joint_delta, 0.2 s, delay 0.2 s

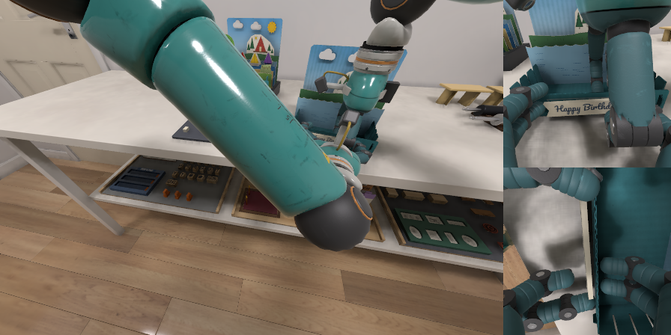R joints 85 39 -83 77 86 -74 67, 528 -117 15, 0 -1 -100, 98 -20 0, 25, tips 0 -21 130, 12 21 131, -12 21 130. L joints 86 9 -115 86 -7 -87 -146, 526 -91 31, 96 -19 -18, -21 -97 -10, 91, tips 0 55 145, 12 -50 147, -12 -55 146. Torso joints 474. Base. Head 11 43. Camera 189 16 231, 72 14 -68, 19 -98 0

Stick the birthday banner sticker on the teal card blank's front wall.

R498504500511498500508501t500500500i500500500m500500500 L499499500494500505500498t500499500i500500500m500503500 B500500500
